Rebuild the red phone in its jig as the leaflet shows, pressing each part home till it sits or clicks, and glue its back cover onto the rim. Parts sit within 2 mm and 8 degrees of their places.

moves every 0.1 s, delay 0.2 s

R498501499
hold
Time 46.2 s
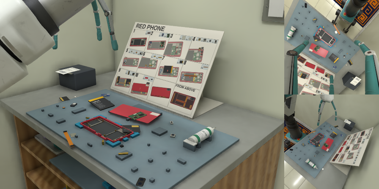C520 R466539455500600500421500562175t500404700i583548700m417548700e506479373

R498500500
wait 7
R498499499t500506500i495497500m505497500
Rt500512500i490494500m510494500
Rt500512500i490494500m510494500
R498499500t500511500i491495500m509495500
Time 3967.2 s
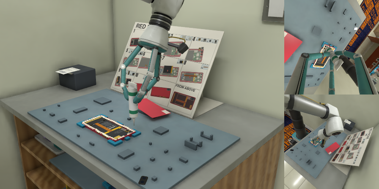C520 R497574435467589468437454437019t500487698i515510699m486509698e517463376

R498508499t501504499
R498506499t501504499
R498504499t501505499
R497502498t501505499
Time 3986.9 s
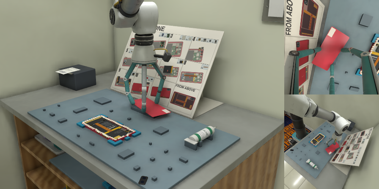C520 R504594477500600500414500450077t500452699i536523699m464523699e508475396

R499499499
hold
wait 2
R498498500
R498496500
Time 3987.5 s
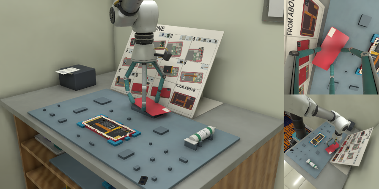C520 R504594477500600500414500450077t500452699i536523699m464523699e508474396

R498493500
R499493499
R499494499
hold
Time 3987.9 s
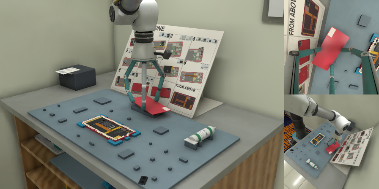C520 R504592478500600500413500450077t500452699i536523699m464523699e508474396

hold
hold
R492500493500498500500
R485500484500497500500
R473501470499494500500e507498484
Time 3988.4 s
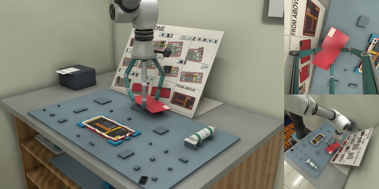C520 R504591477500600500413500450077t500452699i536523699m464523699e509473396

R463501459499492500500e510496476
R456502450499490501500e511497472
R452502447500489501500e511499469
R451502446500489501500e509501471
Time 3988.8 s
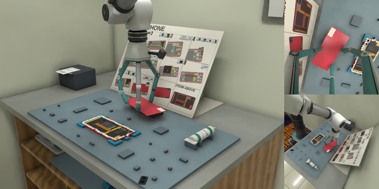C520 R498591470500600500416500445077t500452699i536523699m464523699e511472390

R452502448499489501500
R457502452499490501500
R464503460499492501500
R475505472499494501500
